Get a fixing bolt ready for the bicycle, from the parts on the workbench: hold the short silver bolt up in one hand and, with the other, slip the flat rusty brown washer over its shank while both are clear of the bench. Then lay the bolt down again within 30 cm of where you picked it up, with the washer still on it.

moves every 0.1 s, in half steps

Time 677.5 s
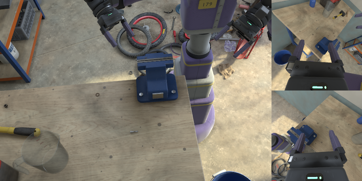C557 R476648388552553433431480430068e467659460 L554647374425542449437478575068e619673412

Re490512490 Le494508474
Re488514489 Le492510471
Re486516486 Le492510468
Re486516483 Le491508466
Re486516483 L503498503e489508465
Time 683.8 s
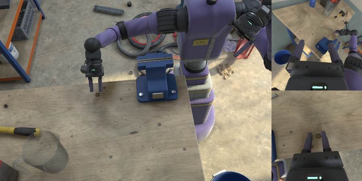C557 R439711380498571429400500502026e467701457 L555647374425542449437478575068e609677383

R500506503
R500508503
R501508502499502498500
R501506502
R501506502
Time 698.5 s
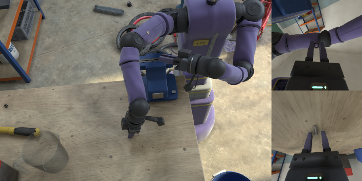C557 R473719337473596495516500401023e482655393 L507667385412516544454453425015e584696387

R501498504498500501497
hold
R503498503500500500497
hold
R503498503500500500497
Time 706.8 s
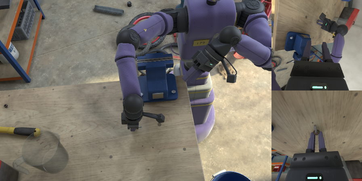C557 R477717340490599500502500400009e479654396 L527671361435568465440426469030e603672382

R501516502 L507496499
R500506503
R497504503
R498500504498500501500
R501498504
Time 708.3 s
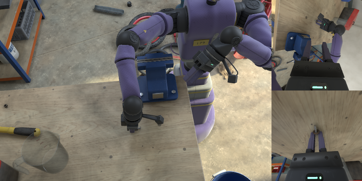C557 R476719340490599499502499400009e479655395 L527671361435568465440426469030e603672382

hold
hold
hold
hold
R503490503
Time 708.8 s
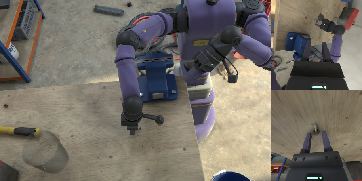C557 R476719340490599499502499400030e479655395 L527671361435568465440426469030e603672382

R504478505
R504462505
R505446503
R505436503
R505430503
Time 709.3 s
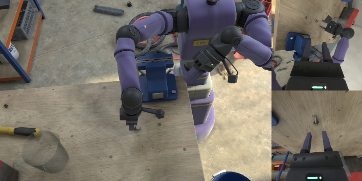C557 R477706340490599499502499400030e479650397 L527671361435568465440426469030e603672382

R504428502
R504432502
R504444502
R504458505
R504474505
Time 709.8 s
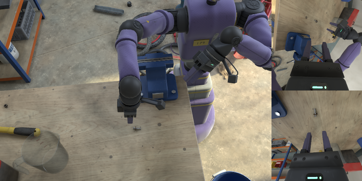C557 R477691340490599499502499400030e482645398 L527671361435568465440426469030e603672382

R504488505
hold
hold
hold
hold
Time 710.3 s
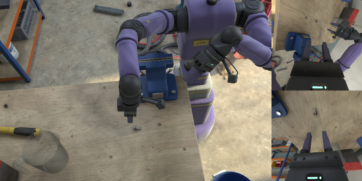C557 R477690340490599499502499400030e483645397 L527671361435568465440426469030e603672382

hold
hold
hold
hold
hold
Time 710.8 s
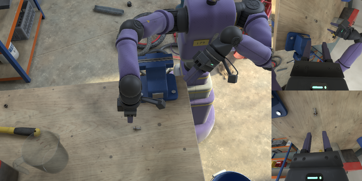C557 R477690340490599499502499400030e483645397 L527671361435568465440426469030e603672382

done
